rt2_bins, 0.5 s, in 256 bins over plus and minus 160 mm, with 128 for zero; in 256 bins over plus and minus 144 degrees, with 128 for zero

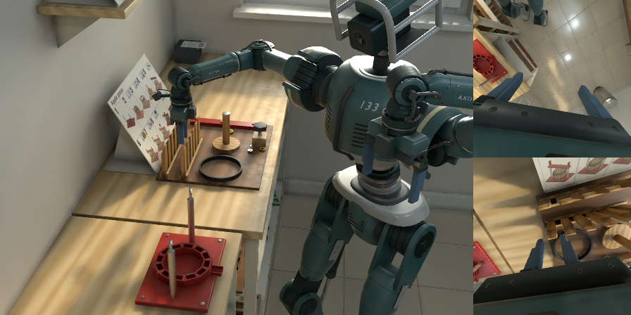R 287 -553 160, 0 0 -100, -71 -70 0, 31. L 334 319 479, 0 0 -100, 0 100 0, 110. Base. Camera 1185 964 1158, -51 -69 -52, -81 59 1

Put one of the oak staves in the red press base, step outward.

0 127 131 93 127 128 128 182 128 128 128 128 128 128 0 128 128 128
